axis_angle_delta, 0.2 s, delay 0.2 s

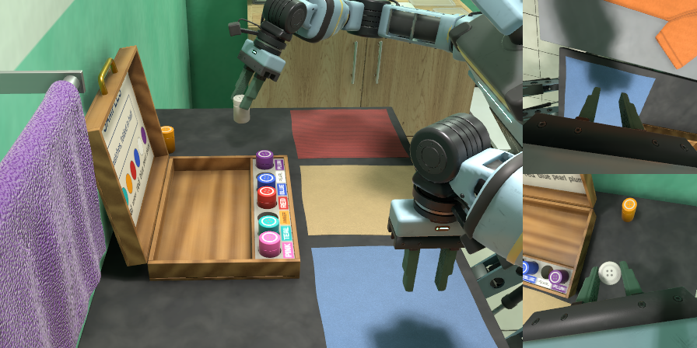R 638 -234 125, 45 21 -87, 44 -90 1, 35. L 383 355 123, 0 0 -100, 100 1 0, 34. Base. Camera 623 975 680, -2 -85 -53, -100 2 0

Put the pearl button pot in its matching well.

right position: -1.5 5.6 -0.1; rotation: -0.01 0.00 1.00 17.4; gripper: 2.9
left position: 0.0 0.0 0.0
base: 0.0 0.0 0.0
